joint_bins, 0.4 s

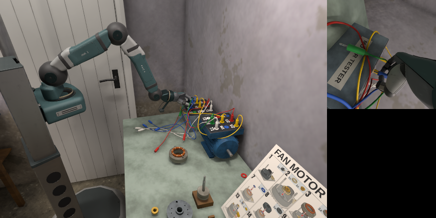R joints 27 57 103 -55 -77, 655 -335 134, 39 -85 -34, 91 41 2, 0, tips 15 37 105, 18 57 108, 6 45 63. Torso joints 754. Base. Camera -112 -967 657, 56 67 -49, 75 -66 -3

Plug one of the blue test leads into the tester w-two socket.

128 125 129 130 128 0 127 121 134 126 134 133 128 128 128 128 128 128 128
